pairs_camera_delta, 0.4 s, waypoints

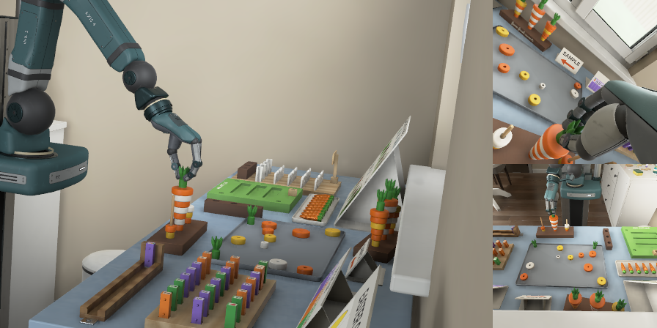R -139 22 1816, -4 99 15, 87 11 -47, 6, tips 16 36 123, 24 56 125, 7 59 125. Base. Camera 515, 10 -98 -18

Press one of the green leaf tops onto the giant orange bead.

position x=+0 y=+1 z=+0 rotation rx=+0.0 ry=-0.4 rz=+0.3 grip=+3 thumb thumb_x=+0 thumb_y=-2 thumb_z=+0 index index_x=+0 index_y=+2 index_z=+0 middle middle_x=+0 middle_y=+2 middle_z=+0 | base forward=+0 left=+0 turn_left=+0.0
